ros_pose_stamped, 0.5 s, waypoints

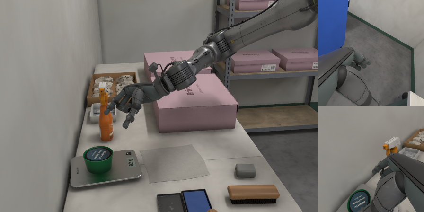R 504 -739 177, 71 -19 -67, -26 -97 0, 73, tips 18 -6 148, 18 118 149, 7 52 88, -12 48 78, -26 47 71. L 599 517 271, 75 -19 -63, -8 -98 19, 114, tips 18 13 147, 25 -124 148, 5 -124 149, -15 -125 145, -33 -123 122. Camera 1180 -6 650, -71 -58 -41, -63 78 -2
right_pose: {position: {x: 0.5038, y: -0.7390, z: 0.1766}, orientation: {x: 0.907, y: -0.121, z: 0.401, w: 0.052}}
right_gripper: {position: 0.0730}
right_thumb: {thumb_x: 0.0183, thumb_y: -0.0058, thumb_z: 0.1477}
right_index: {index_x: 0.0179, index_y: 0.1176, index_z: 0.1494}
right_middle: {middle_x: 0.0075, middle_y: 0.0523, middle_z: 0.0879}
right_ring: {ring_x: -0.0119, ring_y: 0.0477, ring_z: 0.0784}
right_little: {little_x: -0.0256, little_y: 0.0465, little_z: 0.0709}
left_pose: {position: {x: 0.5989, y: 0.5167, z: 0.2709}, orientation: {x: 0.903, y: 0.002, z: 0.417, w: 0.105}}
left_gripper: {position: 0.1142}
left_thumb: {thumb_x: 0.0179, thumb_y: 0.0126, thumb_z: 0.1470}
left_index: {index_x: 0.0251, index_y: -0.1241, index_z: 0.1484}
left_middle: {middle_x: 0.0048, middle_y: -0.1245, middle_z: 0.1491}
left_ring: {ring_x: -0.0149, ring_y: -0.1253, ring_z: 0.1446}
left_little: {little_x: -0.0334, little_y: -0.1229, little_z: 0.1224}

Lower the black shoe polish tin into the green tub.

right_pose: {position: {x: 0.5022, y: -0.7385, z: 0.1776}, orientation: {x: 0.907, y: -0.121, z: 0.400, w: 0.051}}
right_gripper: {position: 0.0725}
right_thumb: {thumb_x: 0.0184, thumb_y: -0.0058, thumb_z: 0.1478}
right_index: {index_x: 0.0180, index_y: 0.1175, index_z: 0.1494}
right_middle: {middle_x: 0.0075, middle_y: 0.0522, middle_z: 0.0876}
right_ring: {ring_x: -0.0119, ring_y: 0.0477, ring_z: 0.0785}
right_little: {little_x: -0.0253, little_y: 0.0465, little_z: 0.0710}
left_pose: {position: {x: 0.5990, y: 0.5166, z: 0.2709}, orientation: {x: 0.903, y: 0.002, z: 0.417, w: 0.105}}
